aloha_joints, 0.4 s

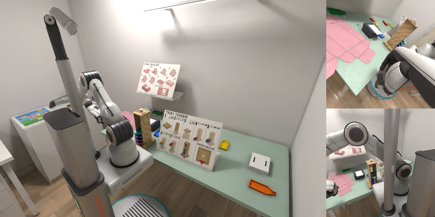R joints -84 41 82 -55 109 120, 207 516 904, 3 0 -100, 44 -90 1, 3, tips 25 49 155, 25 84 156, 9 62 105, -14 57 94, -30 56 84. Torso joints 527. Base. Camera -292 -650 1561, 66 62 -42, 66 -75 -5
[-1.470, 0.723, 1.428, -0.954, 1.898, 2.089, 0.02, 0.025, 0.049, 0.155, 0.025, 0.084, 0.156, 0.009, 0.062, 0.105, -0.014, 0.057, 0.094, -0.030, 0.056, 0.084, 0.527, 0.000, 0.000, 0.000]

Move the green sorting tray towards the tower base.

[-1.378, 0.665, 1.554, -1.000, 1.721, 1.855, 0.02, 0.025, 0.050, 0.154, 0.026, 0.084, 0.156, 0.009, 0.062, 0.105, -0.014, 0.057, 0.094, -0.030, 0.055, 0.084, 0.527, 0.000, 0.000, 0.000]
